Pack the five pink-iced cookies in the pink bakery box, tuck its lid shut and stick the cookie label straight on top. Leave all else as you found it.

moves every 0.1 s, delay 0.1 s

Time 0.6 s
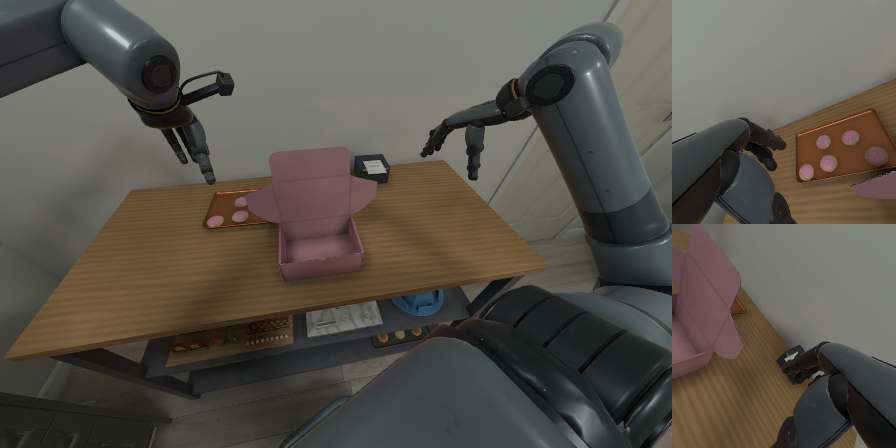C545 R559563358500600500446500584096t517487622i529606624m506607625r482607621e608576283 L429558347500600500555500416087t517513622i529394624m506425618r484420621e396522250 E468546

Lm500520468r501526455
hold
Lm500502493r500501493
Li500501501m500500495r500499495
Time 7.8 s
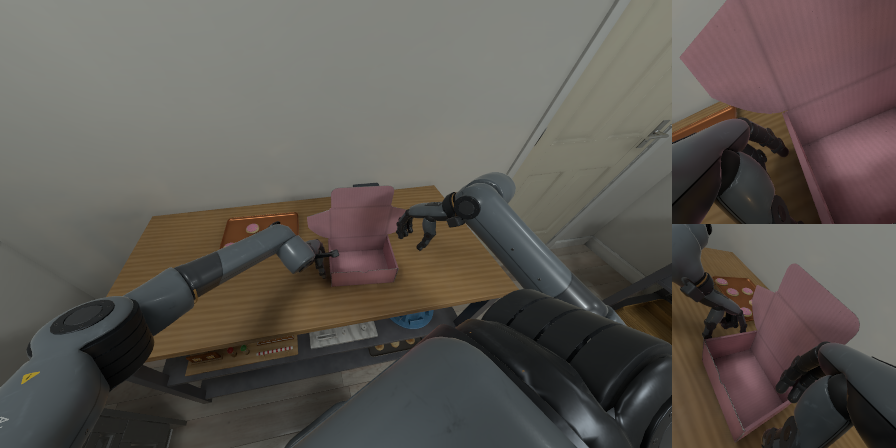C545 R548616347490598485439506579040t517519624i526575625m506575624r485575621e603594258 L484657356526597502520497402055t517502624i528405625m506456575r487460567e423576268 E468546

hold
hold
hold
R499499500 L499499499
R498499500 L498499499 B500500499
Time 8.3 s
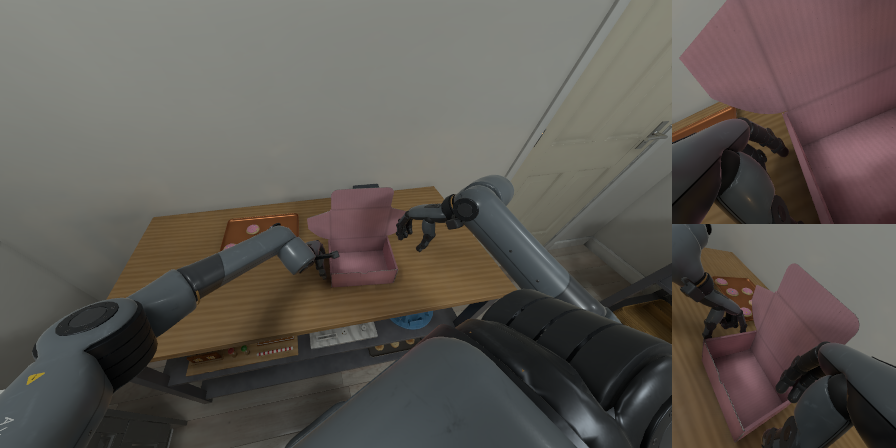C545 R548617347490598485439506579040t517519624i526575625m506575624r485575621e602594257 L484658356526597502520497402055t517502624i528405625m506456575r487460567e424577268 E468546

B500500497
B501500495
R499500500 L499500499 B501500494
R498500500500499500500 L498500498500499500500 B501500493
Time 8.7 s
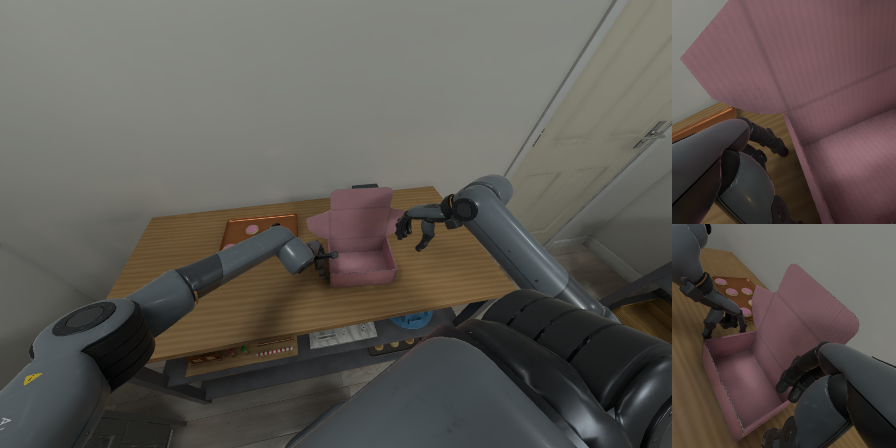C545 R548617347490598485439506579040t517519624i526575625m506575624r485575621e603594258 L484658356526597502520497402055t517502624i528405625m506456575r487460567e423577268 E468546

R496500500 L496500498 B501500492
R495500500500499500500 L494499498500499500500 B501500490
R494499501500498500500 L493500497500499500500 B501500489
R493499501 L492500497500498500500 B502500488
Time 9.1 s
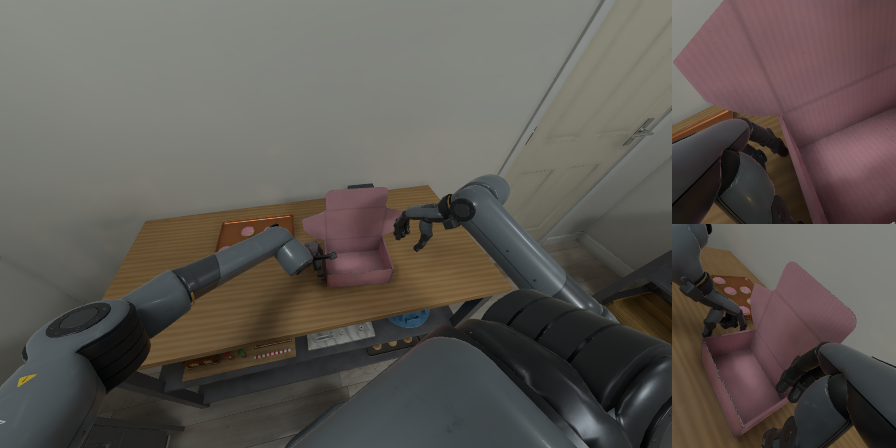C545 R546617347490598485438506578040t517519624i526575625m506575624r485575621e602594259 L482658355526597503521497402055t517502624i528405625m506456575r487460567e422576267 E468546

R492500501500498500500 L491500497500498500500 B502500487
R490500502500498500500 L490500496500498500500 B502500486
R489500502500497500500 L489500495500497500500 B502500485
R489500501500497500500 L489500495500497500500 B503500484
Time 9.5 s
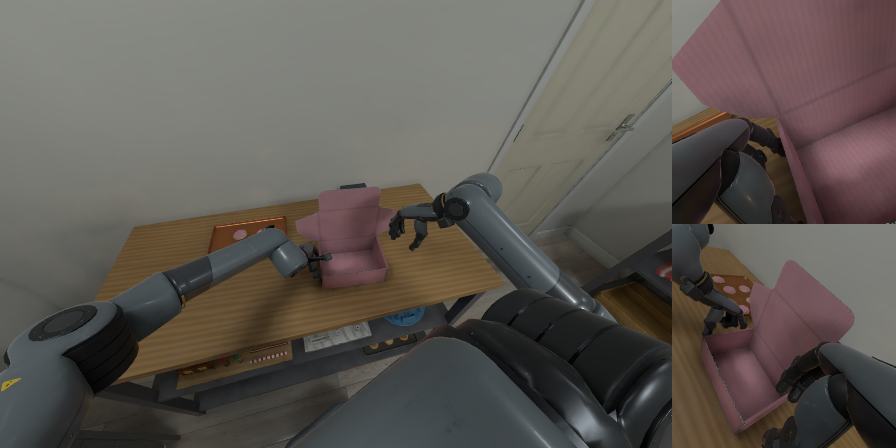C546 R543617348491598485436506576040t517519624i526575625m506575624r485575621e602594261 L478658354526597504524497403055t517502624i528405625m506456575r487460567e418576266 E468546

R488500501500497500500 L487500495500497501500 B503500483
R487500501500497500500 L487500495500497500500 B502500482
R487500501500497500500 L486500494500497500500 B502500481
R486499501500497500500 L485500493500497500500 B503500480
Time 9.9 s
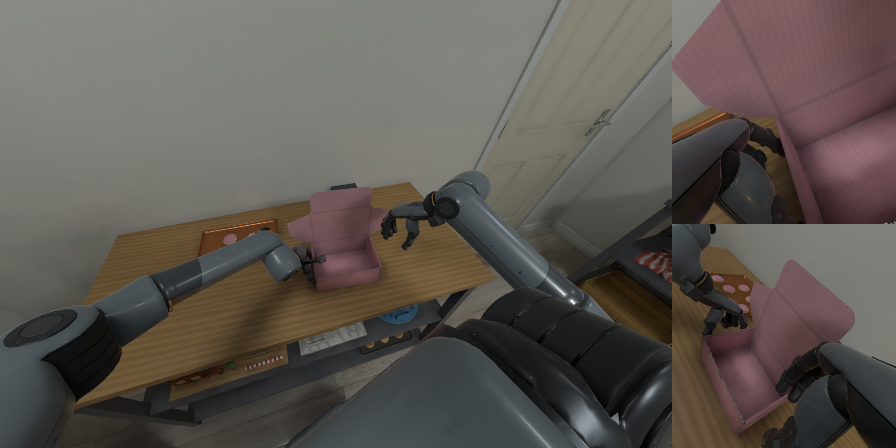C546 R538617348492598484432506573040t517519624i526575625m506575624r485575621e602594265 L473658352526597505528498404055t517502624i528405625m506456575r487460567e414575264 E468546

R485499501500496500500 L485500492499496500500 B503500479
R484500501500496500500 L484500493499496500500 B503500478
R483500501500496500500 L484500492500496500500 B503500478
R483500501500496500500 L482500491500496500500 B503500478
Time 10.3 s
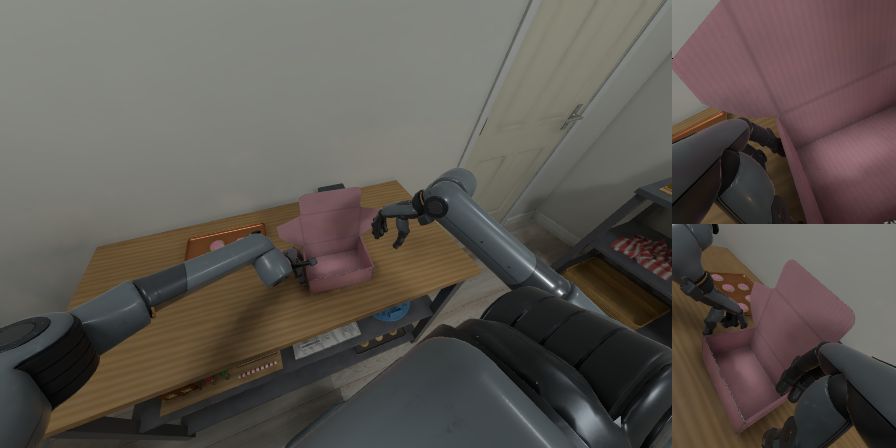C545 R531617349493598484428506569040t517519624i526575625m506575624r485575621e602594270 L466658349525597506534497406055t517502624i528405625m506456575r487460567e409574261 E468546

R482500501500496500500 L482500490500496500500 B503500477
R481500500500496501500 L482500490500496500500 B504500476
R481500500500496501500 L482500490500496500500 B504500476
R481500500500496500500 L481500490500495500500 B504500476
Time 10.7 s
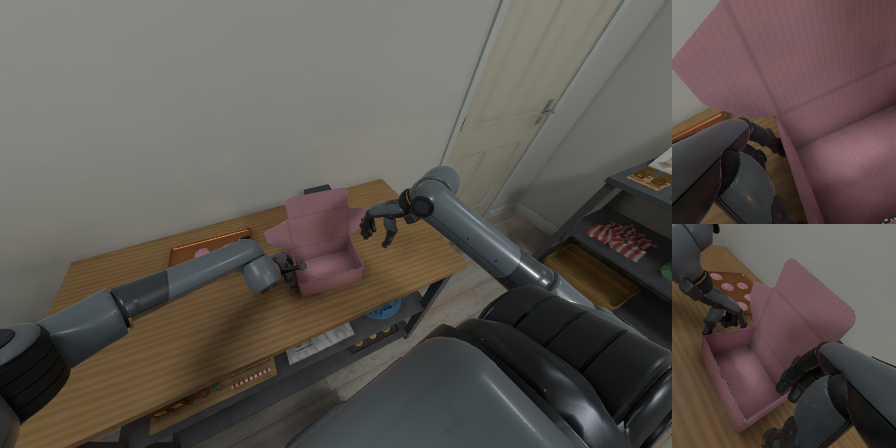C545 R523617349494598483424506565040t517519624i526575625m506575624r485575621e600594277 L459658344525597508539497408055t517502624i528405625m506456575r487460567e403573257 E468546

R481500499500495500500 L481500489499495500500 B503500475
R481500498500495500500 L481500488499495500500 B503500475
R480500498500495500500 L482500487500496500500 B504500475
R479499498500495500500 L482499487500496500500 B504500475
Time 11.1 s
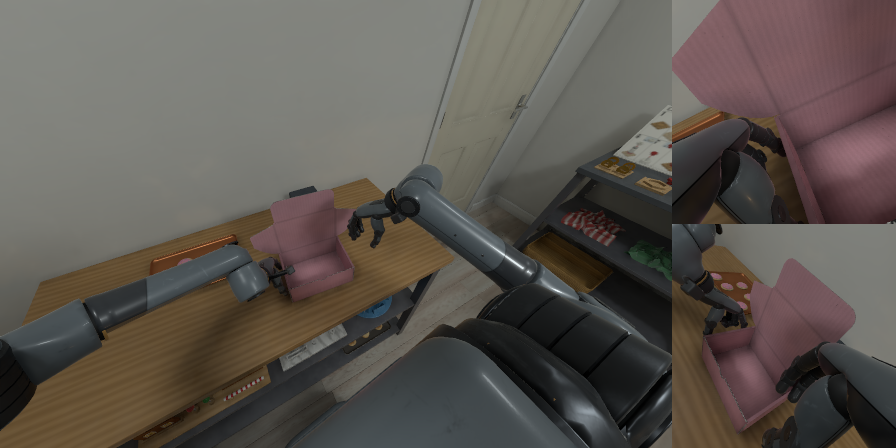C546 R515617349495598483420506559040t517519624i526575625m506575624r485575621e598594283 L450658339524597509546497411055t517502624i528405625m506456575r487460567e397572252 E468546

R479500499500496500500 L481500488500495500500 B503500475
R480500498500496501500 L481500488500495500500 B503500475
R480500497500495501500 L482500486500495500500 B504500475
R480500496500495500500 L482500485500495500500 B504500475
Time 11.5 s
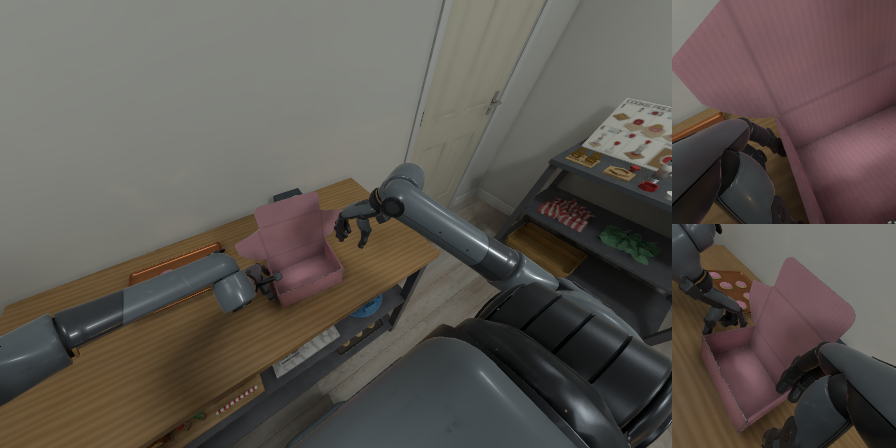C546 R506617348496598482416506553040t517519624i526575625m506575624r485575621e595594289 L442658334524596512552497415055t517502624i528405625m506456575r487460567e392571246 E468546

R480500497500495500500 L482500486499495500500 B503500476
R480500497500495500500 L483500486499495500500 B503500476
R480500496500496500500 L484500485500495500500 B504500477
R481500495500496501500 L484500485500496501500 B504500477
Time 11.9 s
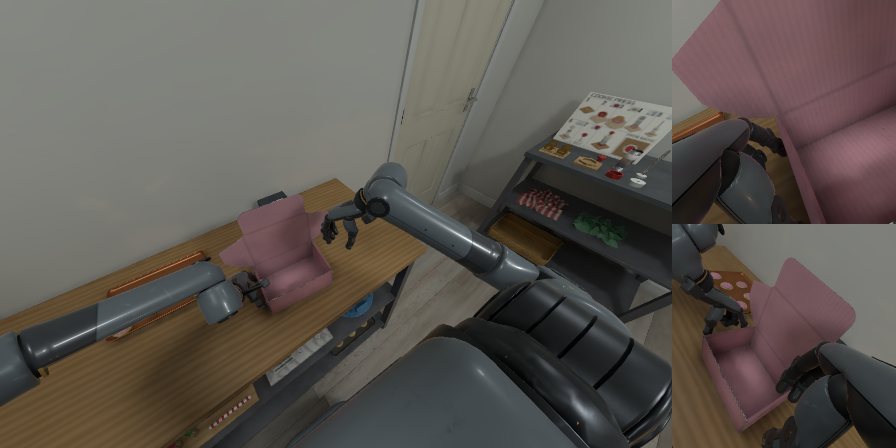C546 R497617346498598482412507547040t517519624i526575625m506575624r485575621e591594296 L435658328523597513559497419055t517502624i528405625m506456575r487460567e387570240 E468546

R481500495500495501500 L484500485500496501500 B503500478
R482499495500495500500 L485500485500495500500 B503500478
R483499495500496500500 L485500486500495500500 B503500479
R483500495500496500500 L486500486500496500500 B503500479
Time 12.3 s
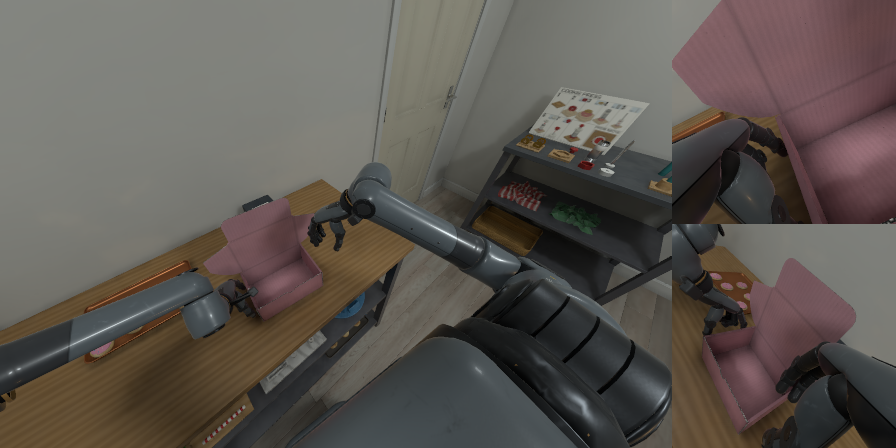C545 R489617344499598482409506540040t517519624i526575625m506575624r485575621e586595301 L428658321521597515564498423055t517502624i528405625m506456575r487460567e383569234 E468546

R483500495500496500500 L487500486499496500500 B503500480
R483500495500496501500 L488500486499496500500 B503500482
R484500495500496501500 L488500487500496500500 B502500483
R485500495500497500500 L488500487500496500500 B502500483
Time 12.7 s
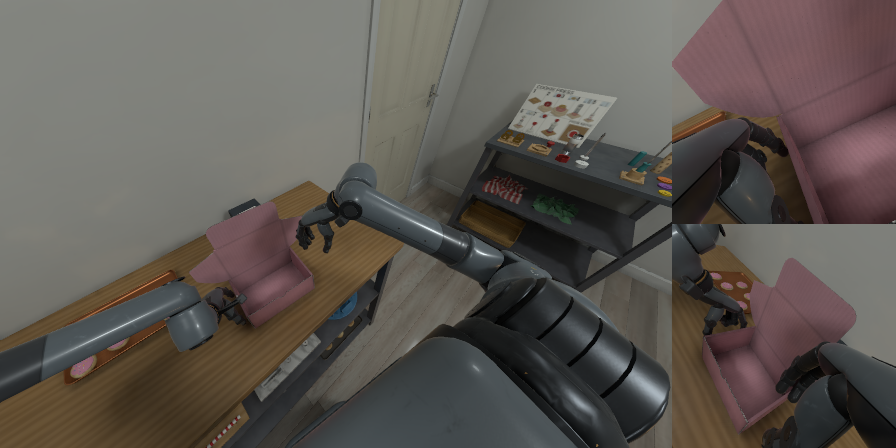C545 R481617342500598482406506535040t517519624i526575625m506575624r485575621e581595305 L422658315520597516569497427055t517502624i528405625m506456575r487460567e381567229 E468546

R487500495500497500500 L490499487500497500500 B502500484
R487500495500497500500 L490500488500497500500 B502500485
R487499495500497500500 L491500489500497500500 B502500487
R488500495500497500500 L491500490500497500500 B502500488
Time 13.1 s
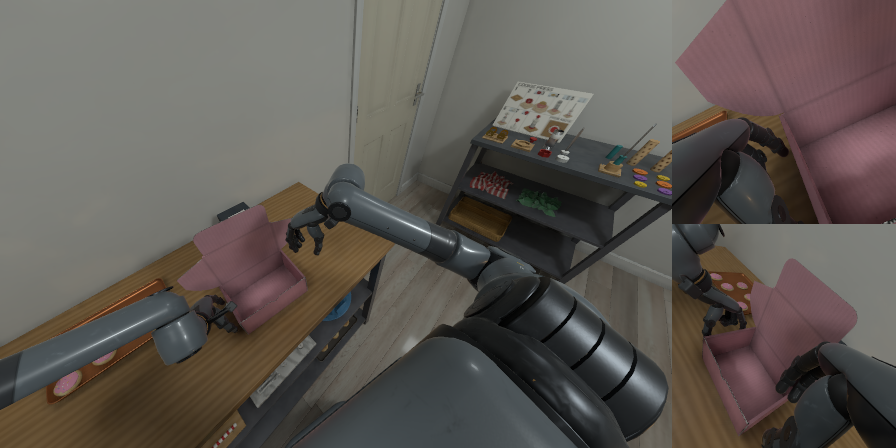C545 R475617339501598482405506530040t517519624i526575625m506575624r485575621e577596308 L417658310520597517572497431055t517502624i528405625m506456575r487460567e379566223 E468546

R489500496500497501500 L492500490500497500500 B502500489
R491500496 L493500491 B502500490
R492500496500498500500 L494500492500498500500 B501500491
R492500496500498500500 L495500493500498500500 B501500493
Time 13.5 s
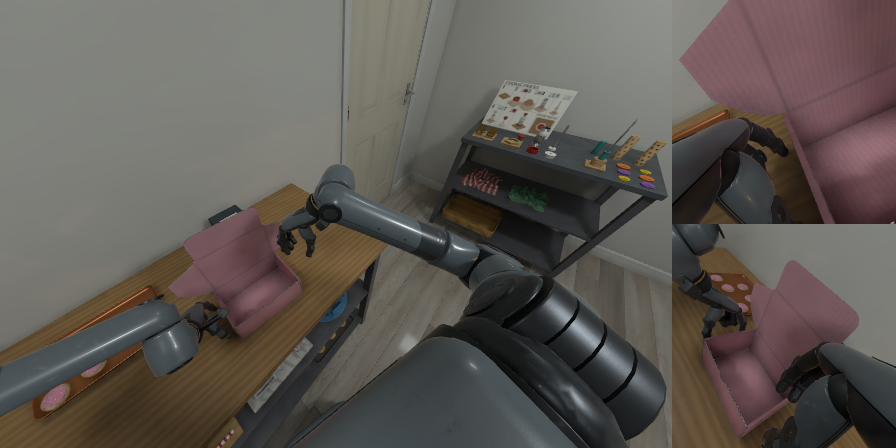C545 R471617337501598482404506526040t517519624i526575625m506575624r485575621e573597310 L414658305519597518575498434055t517502624i528405625m506456575r487460567e378565219 E468546

R493499497500498500500 L496500494500498500500 B501500494
R494500498 L495500494 B501500495
R495500498500499500500 L496500495500499500500 B500500496
R496500498 L497500497500499500500
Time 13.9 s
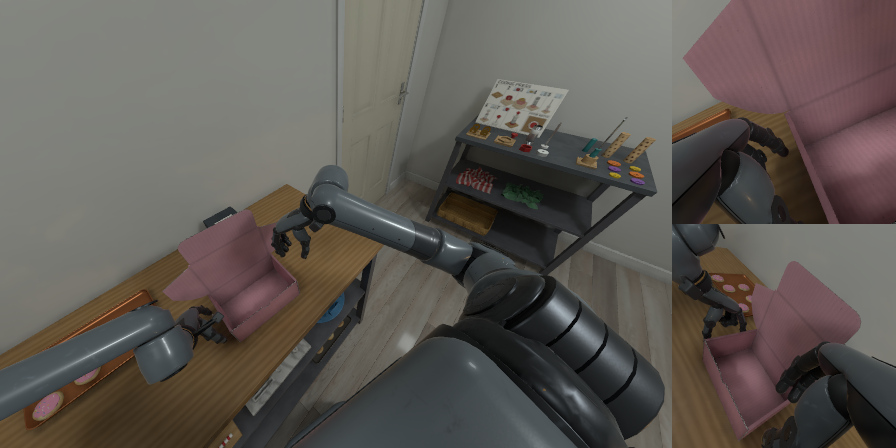C545 R467617336502598482403506523040t517519624i526575625m506575624r485575621e571597312 L412658303518597518577497436055t517502624i528405625m506456575r487460567e377564217 E468546

R497499499501499500500 L498499497500499500500
R498499499 L498499497
R498500499500499500500
hold
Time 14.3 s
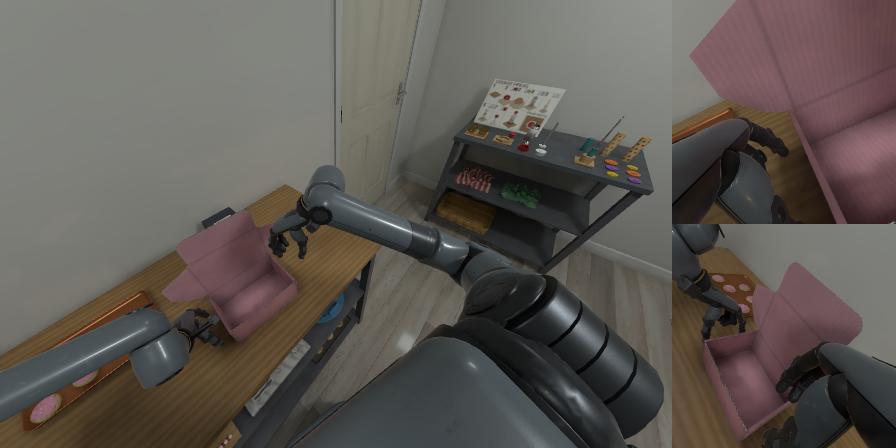C545 R466617336502598483403506522040t517519624i526575625m506575624r485575621e569597312 L411658301518597519578497437055t517502624i528405625m506456575r487460567e376564215 E468546

hold
L500500500
hold
hold
E508500
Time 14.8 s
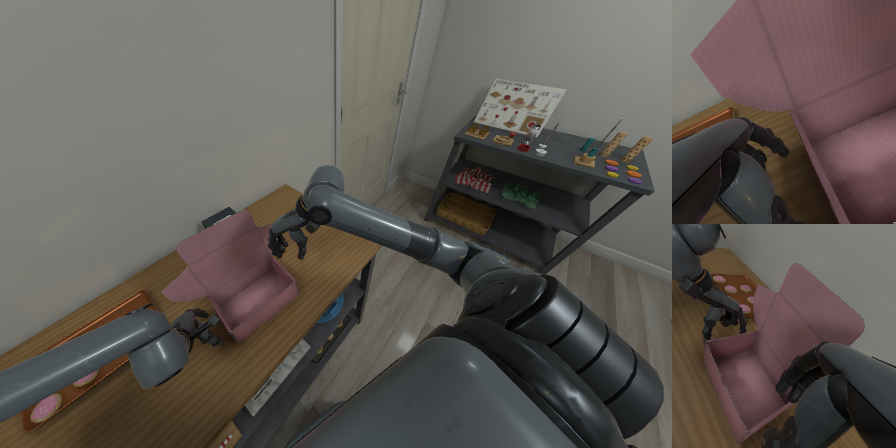C545 R466617335502598483403506522040t517519624i526575625m506575624r485575621e569597312 L411658301518597519578497437055t517502624i528405625m506456575r487460567e376564215 E468546

E530500
E563499
E596499
E621498
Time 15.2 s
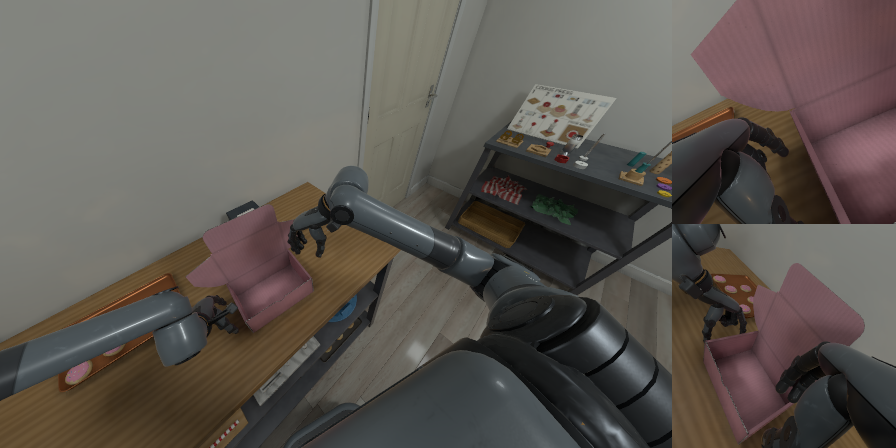C545 R483617339500598482407506537040t517519624i526575625m506575624r485575621e582597300 L423658314521597515567497426055t517502624i528405625m506456575r487460567e376564234 E477545

E630499
E624499
E602499
E567499
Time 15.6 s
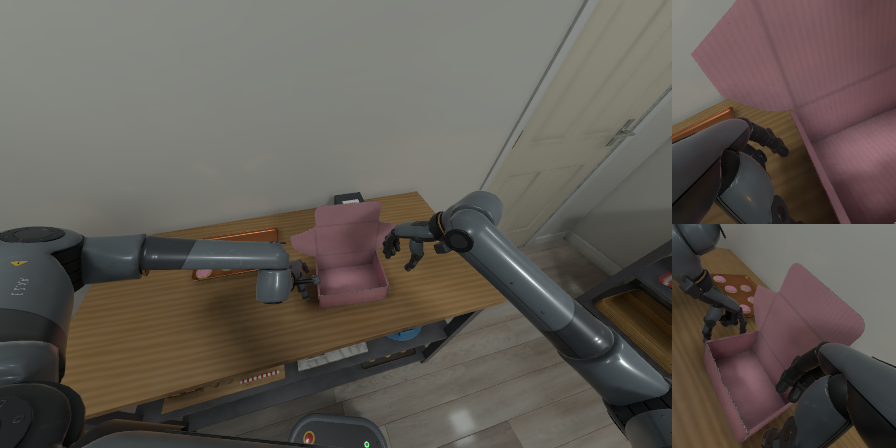C545 R543617331491598485439506579040t517519624i526575625m506575624r485575621e608597247 L479658340526597502519497402055t517502624i528405625m506456575r487460567e398564296 E508545

hold
hold
hold
hold
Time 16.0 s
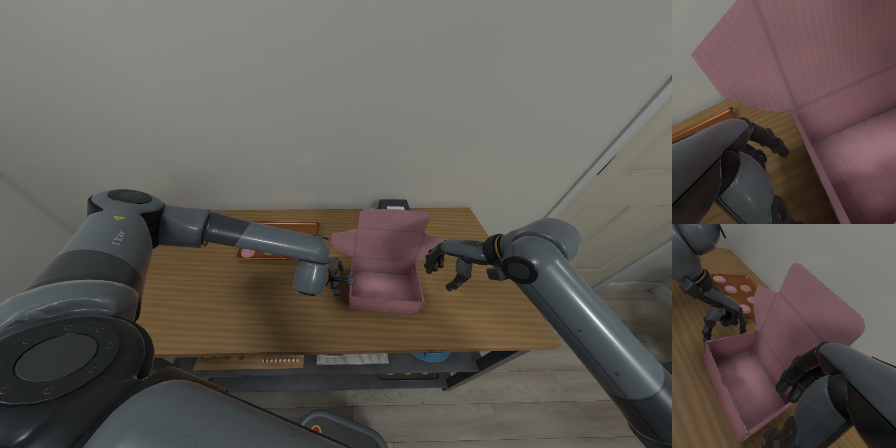C545 R560617322488598487453506588040t517519624i526575625m506575624r485575621e610597228 L498658341526597498502497400055t517502624i528405625m506456575r487460567e411564312 E517545

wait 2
R507498508499504502500 L490496498t500499500i500501500
R513495517498509505500 L480492497500499500500t500494499i499506498
R516494522497512507500 L473493501499495501500t500490494i499512491
R518494523497512507500 L469495506499492502500t500489492i499509494
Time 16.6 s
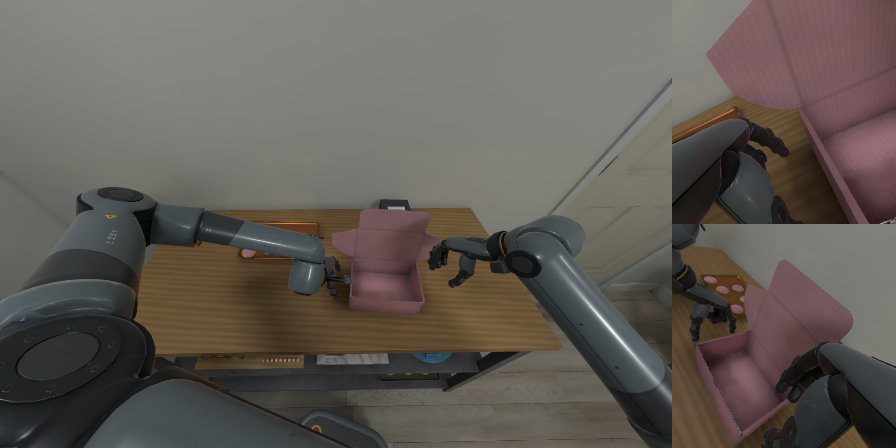C545 R563616325484598486459506591040t517519624i526575625m506575624r485575621e609597229 L494657341526597498503498400053t517501624i528407625m506456575r487460567e407562310 E518545

R520494524497513507500 L464497513499490503500t500490499i499508501m500500499r500500499
R521493525497514507500 L460498518499488504500t500501499i500500498m500500501r500500501
R521493526497514507500 L457499520498486505500t500499498i500501499m500500501r500500501
R521494525497514507500 L455499521498486505500t500491497i499509496m500500498r500500499
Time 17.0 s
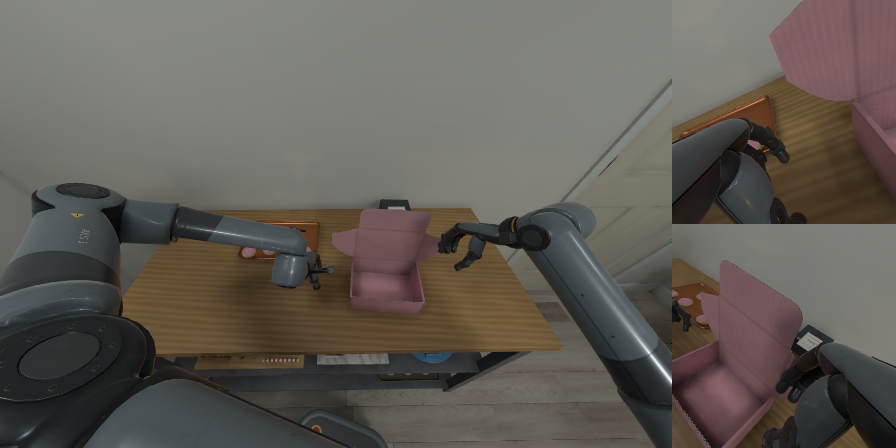C545 R571614336470594485477508597040t517519624i526575625m506575624r485575621e608596236 L479655346522598500517497402035t517489620i527418621m506456574r487460566e401557306 E518545

R518494523497513507500 L455499522498486504500t501480497i499518497r500500497
R516495520498512506500 L455499522499486504500t500501497i500498498m500500501r500501500
R514495517498510505500 L455499522499486505500t500502501i500498500m500501500r500500499
R513496514498508504500 L455499521498486505500t500498500i500502499m500500497r500499498
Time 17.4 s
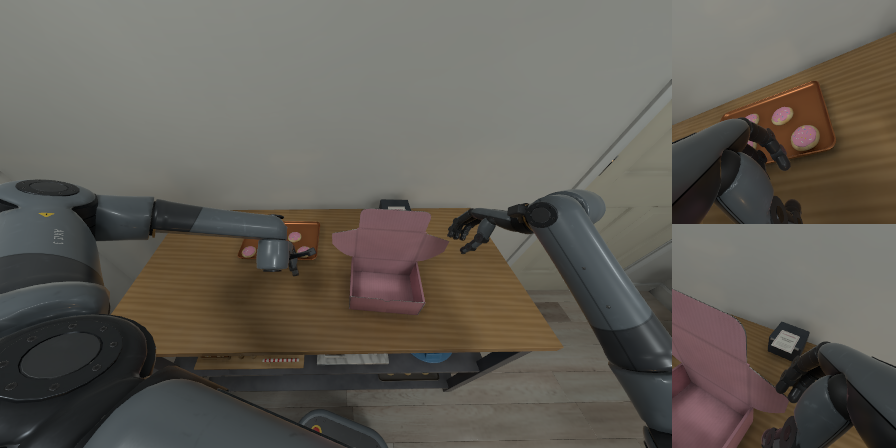C545 R578611346458590487494511599040t517519624i526575625m506575624r485575621e607595242 L459655355516599502538496408018t518478616i526430617m506456573r487460565e396553302 E518545

R508498509499505503500 L455499522498486504500t500506499i501494500m500500501r500500501
L455499522499486504500t500501499i500500499m500499500r500500501e498494498
L454499522499486505500t500496499i500504498m500500498r500500498
R500500499501500499500 L455498522499486504500t500490499i499511497r500500497
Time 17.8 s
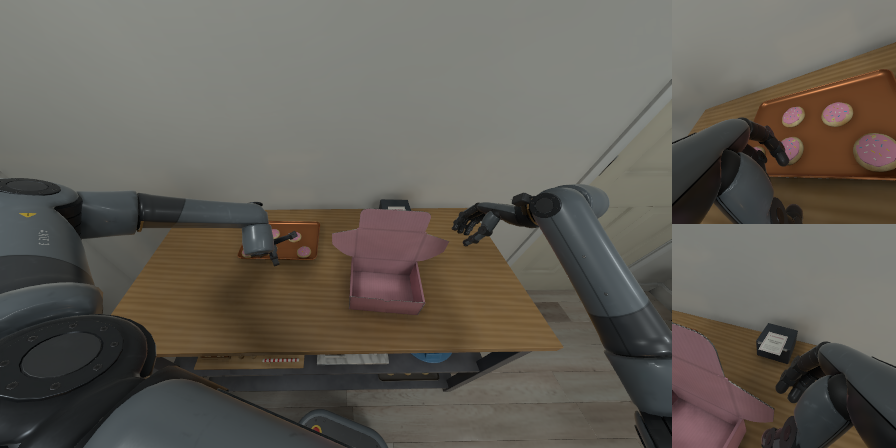C545 R581610350453587489502514599040t517519624i526575625m506575624r485575621e606594245 L439655364509600502557496418029t517485616i527422617m506456574r487460566e394551299 E518545

L458499520499487504500t500506500i501494500m500500502r500500502
R500499500 L462499519499488504500t500506501i501494501m500500502r500500502
L469500516499490503500t500501500i500499499m500500499r500499499
L475501512499492503500t500506497i501494499m500500502r500500501
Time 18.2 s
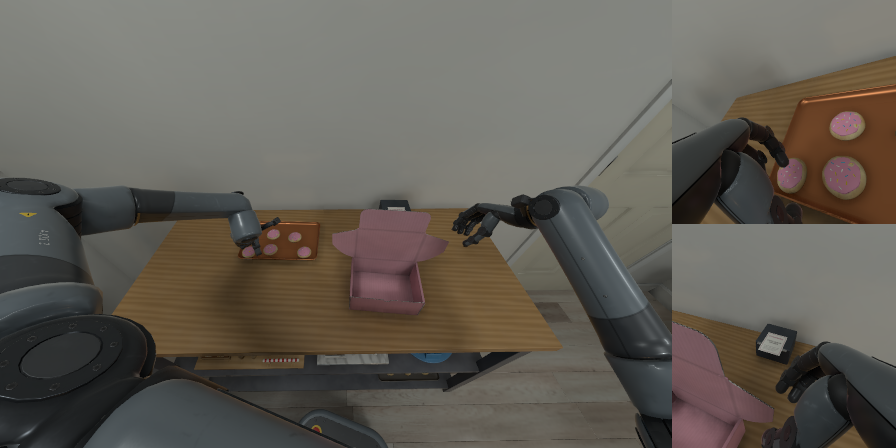C545 R581610350453588489502513599040t517519624i526575625m506575624r485575621e606594245 L421655373503600501572498431028t517484616i527423616m506456573r487460566e394551300 E518545

L482505508500494502500t500504500i500497500m500500502
L489509505500496502500t500507498i501493500
L495507503i500497500
L498502501
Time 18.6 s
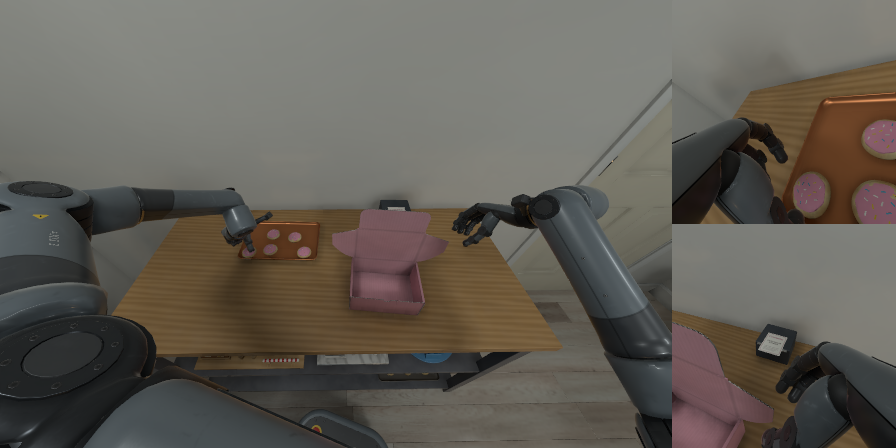C545 R581610350453588489502513599040t517519624i526575625m506575624r485575621e606594245 L412657377500600500578500438033t517488615i527420615m506456574r487460566e396554301 E518545

hold
hold
hold
L501510501
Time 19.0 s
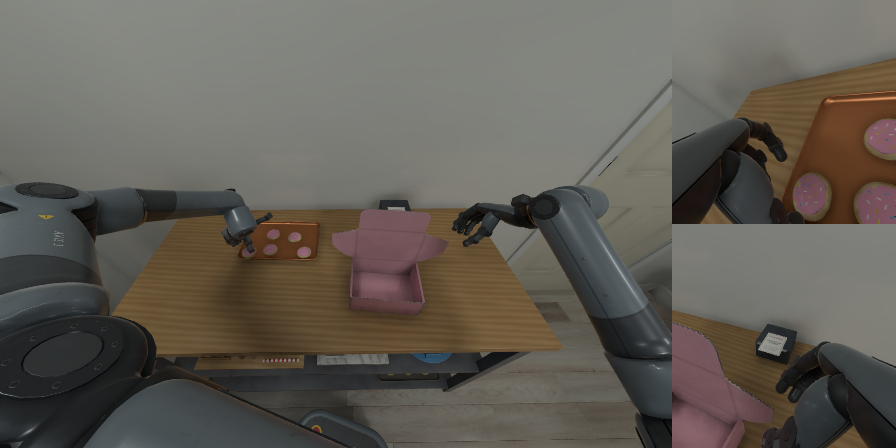C545 R581610350453588489502513599040t517519624i526575625m506575624r485575621e606594245 L412657377500600500579500438036t517490614i527418615m506456575r487460566e396554301 E518545

L502519502
L502520501
L501515501
L500511500
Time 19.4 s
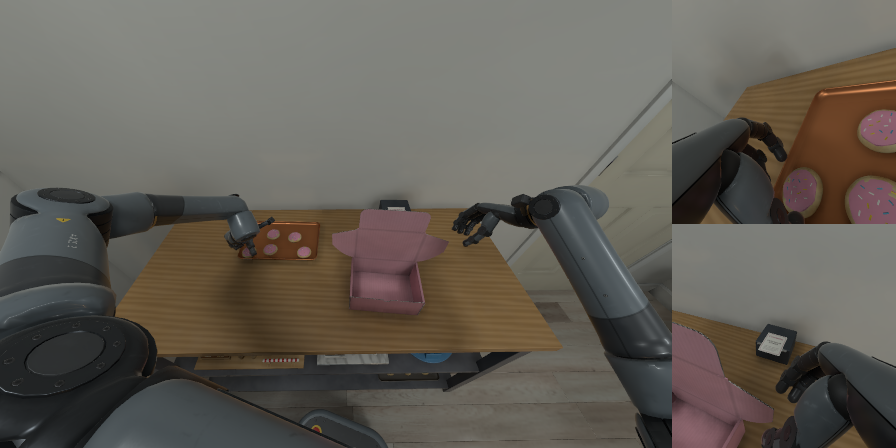C545 R581610350453588489502513599040t517519624i526575625m506575624r485575621e606594245 L412664377500600500579500438036t517490614i527418615m506456575r487460566e398558303 E518545

L500508499
L499505500
L498502502
L498503502
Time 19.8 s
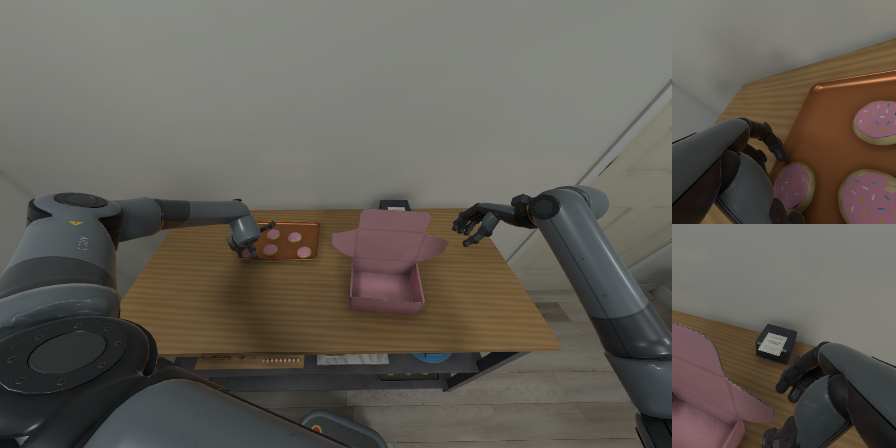C545 R581610350453588489502513599040t517519624i526575625m506575624r485575621e606594245 L412667378500600500579500438036t517490613i527418615m506456575r487460566e399560304 E518545

L498504502
L498505501
L498506500i500499500
hold
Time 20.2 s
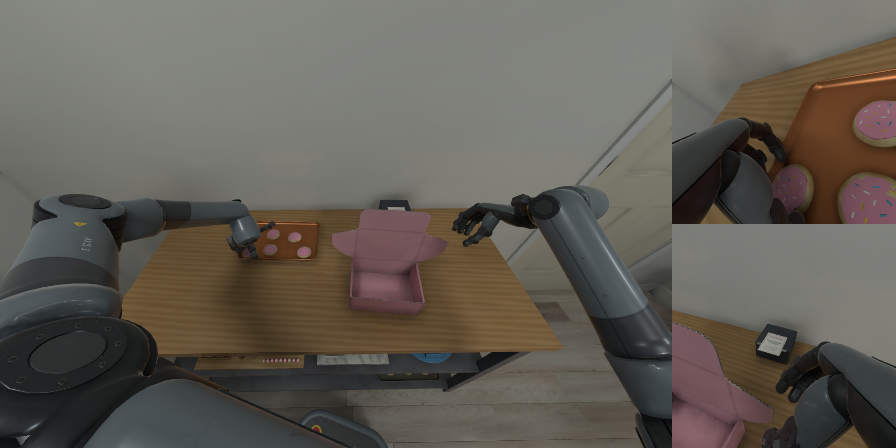C545 R581610350453588489502513599040t517519624i526575625m506575624r485575621e606594245 L412668378500600500579500438035t518490613i527419615m506456575r487460566e400561304 E518545

L498505499t499501501i500497501
hold
hold
L498505499t499498496i500500496
L498506499t500496494i500503494
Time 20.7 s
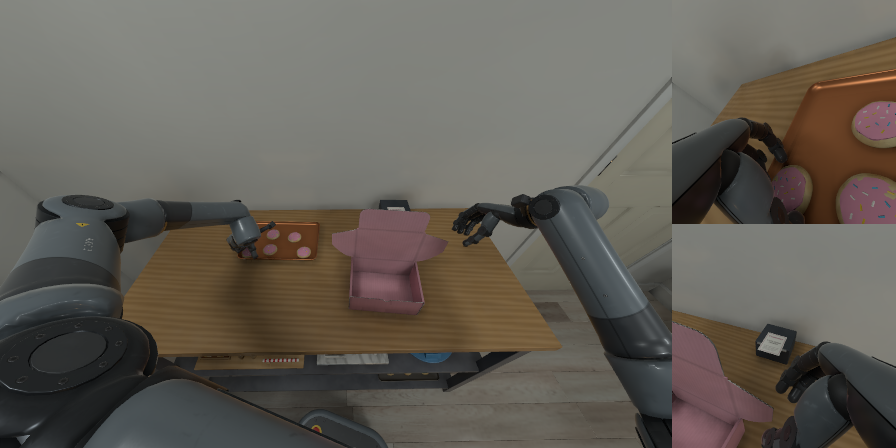C545 R581610350453588489502513599040t517519624i526575625m506575624r485575621e606594245 L411669379500600500579501438035t517489614i527419615m506456575r487460566e400562305 E518545

L498507499i500504495
L498506498t500495497i500505498
Lt499495499i499504500
Li499505500
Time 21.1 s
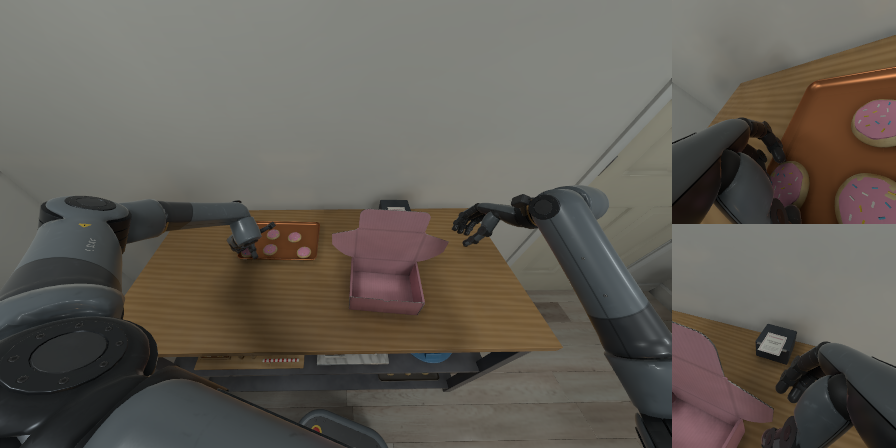C545 R581610350453588489502513599040t517519624i526575625m506575624r485575621e606594245 L411670379500600500579500438030t518486608i527423609m506456575r487460566e400562305 E518545

Lt499499500i500502499
Lt500496499i500505498m500500498r500500498
L499502498m500500497r500500497
L499498498
L499494499i500504500m500500497r500500497
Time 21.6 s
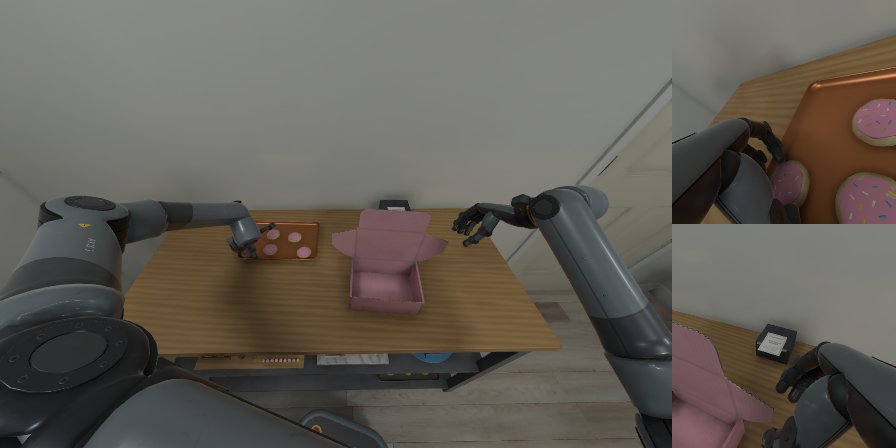C545 R581610350453588489502513599040t517519624i526575625m506575624r485575621e606594245 L411670379500600500579500438027t518484608i527424608m506456573r487460565e400562305 E518545

L500490500t500497500i500503500m500500497r500500497
L500484500t500497500i500503500m500500497
R501500499 L501481500t500496500i500504500m500500497r500499498
L501487500t499497500i499503501m500500506r500500505
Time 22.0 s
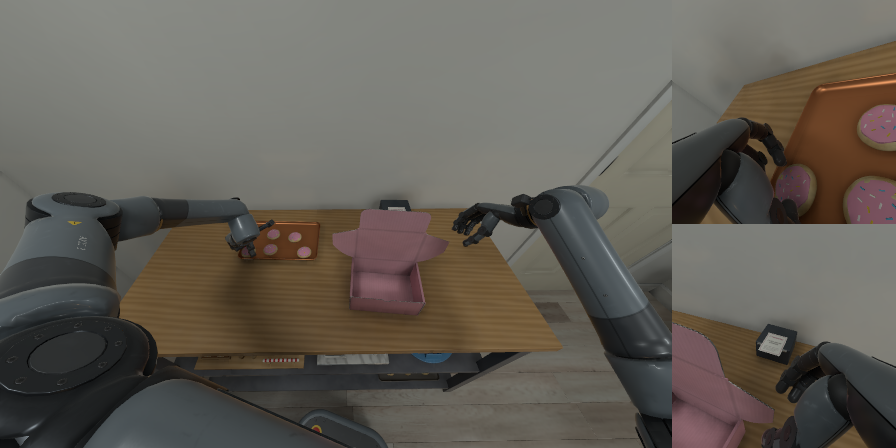C545 R581610350453588489502513599040t517519624i526575625m506575624r485575621e606594245 L411665378500600500579500438021t518480607i526428608m506456569r487460561e399559303 E518545

Lt499497500i499504501
Lt500497501i500504501m500500506
Li500505500r500500502
L500500500t500497500i500505500
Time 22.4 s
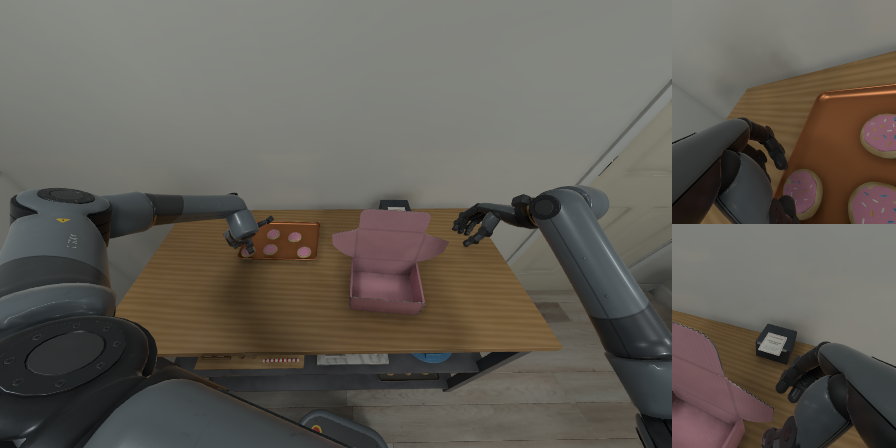C545 R581610350453588489502513599040t517519624i526575625m506575624r485575621e606594245 L411662378500600500579500438015t517476607i526433609m506456575r487460566e398557303 E518545

Lt500497500i500505500
Lt500497500i500505500
Lt500497500i500505500
L500498500t500504500i501492500
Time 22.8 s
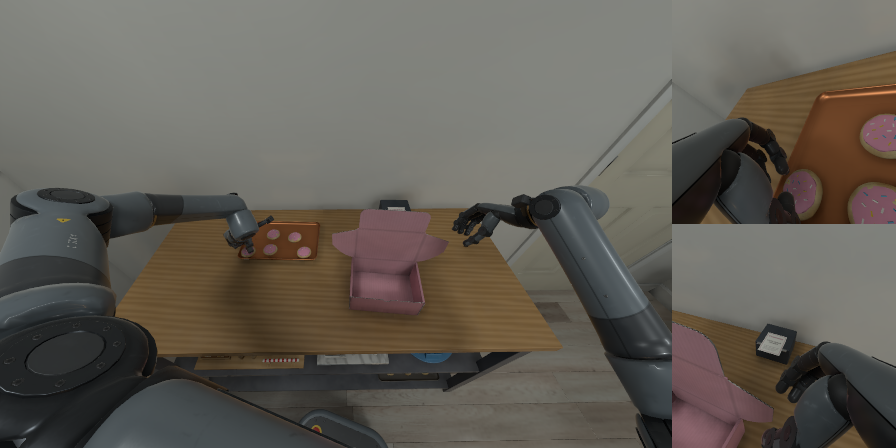C545 R581610350453588489502513599040t517519624i526575625m506575624r485575621e606594245 L411662378500600500579500438008t518473608i525439609m506456575r487460567e398557303 E518545

L500494500t500510500i502485500
L500490500t500513502i502480503
L500489500t499514506i501484506
L501490500
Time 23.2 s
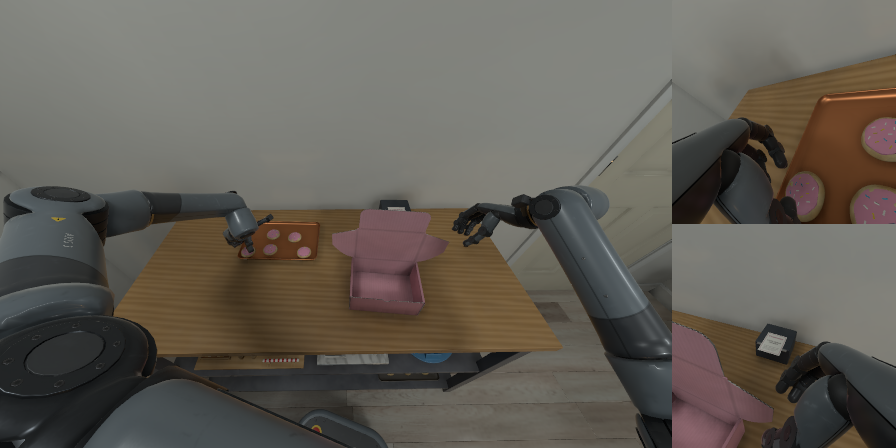C545 R581610350453588489502513599040t517519624i526575625m506575624r485575621e606594245 L411660378499600500579500438022t518480608i526427610m506456575r487460567e397556302 E518545

hold
Lt500503501
hold
hold
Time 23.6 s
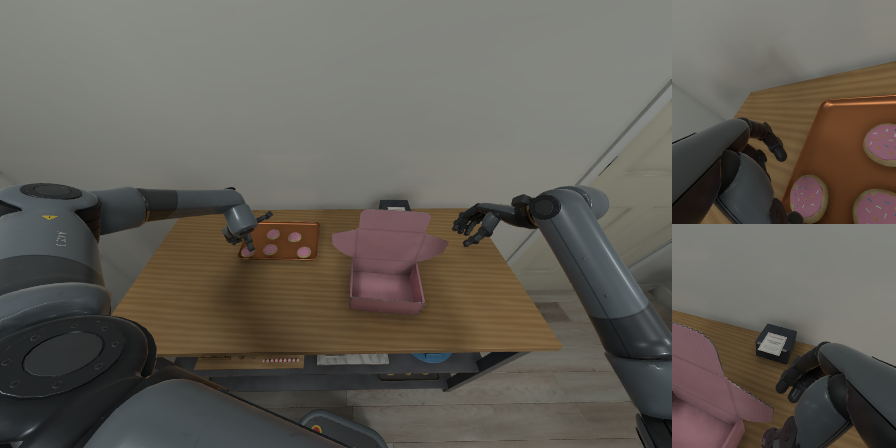C545 R581610350453588489502513599040t517519624i526575625m506575624r485575621e606594245 L412657379500600500579500438036t517490614i527418615m506456575r487460567e396555302 E518545

L500506499500494500500
L500512498500488500500
L501515499500488500500
L501514500500491500500
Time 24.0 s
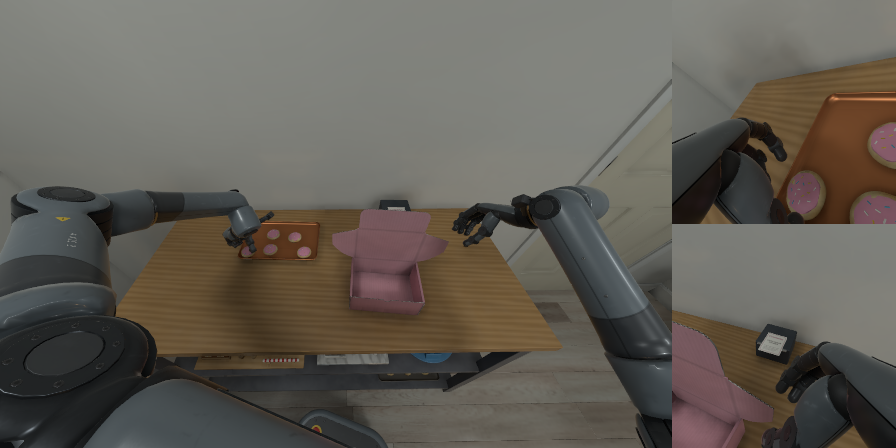C545 R581610350453588489502513599040t517519624i526575625m506575624r485575621e606594245 L412661378500600500585500447037t517490614i527418615m506456575r487460567e398557303 E518545

L500513500500495500500
L500511500
L500508499
L500507499
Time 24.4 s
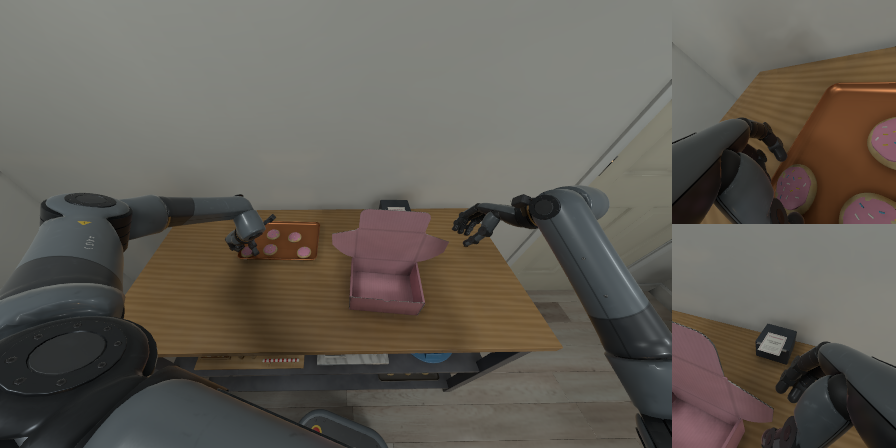C545 R581610350453588489502513599040t517519624i526575625m506575624r485575621e606594245 L412666378500600500588500453037t517490614i527418615m506456575r487460567e401561305 E518545

L501504499
L503503498
L503503497
L503504497
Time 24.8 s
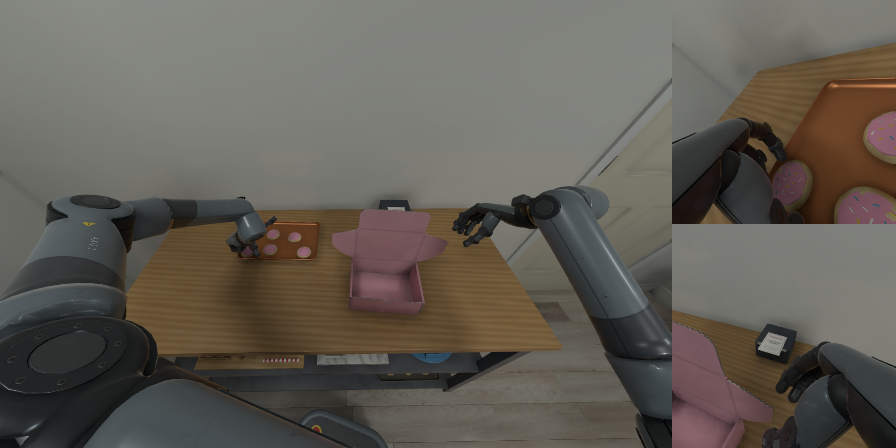C545 R581610350453588489502513599040t517519624i526575625m506575624r485575621e606594245 L412668378500600500588500453037t517490614i527418615m506456575r487460567e402562306 E518545

L502506498
L501506499i500499500
L500505499
hold
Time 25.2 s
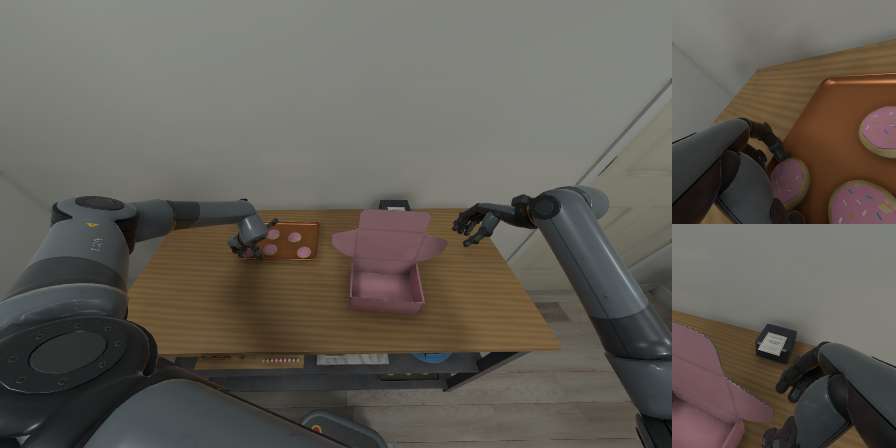C545 R581610350453588489502513599040t517519624i526575625m506575624r485575621e606594245 L413669378500600500588500453036t517490614i527418615m506456575r487460567e402563306 E518545

hold
L499505499t500498496
L499506499t500496494
L499507499t500495495
L499507499t500495497i500500501
